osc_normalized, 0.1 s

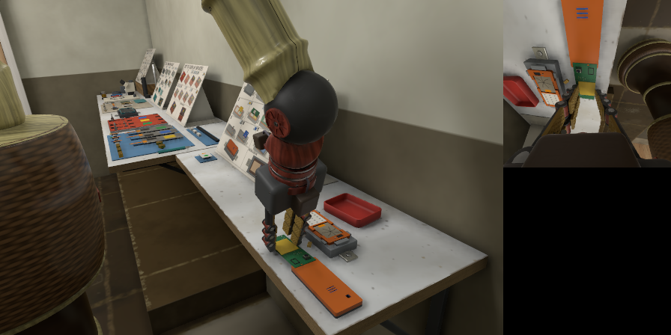R 412 -414 791, 22 38 -90, -97 18 -16, 35. Base. Camera 90 -770 1112, 55 75 -36, 79 -61 -6

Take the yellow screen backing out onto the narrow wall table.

[0.000, 0.000, 0.000, 0.000, 0.000, 0.000, 0.40, 0.000, 0.000, 0.000]
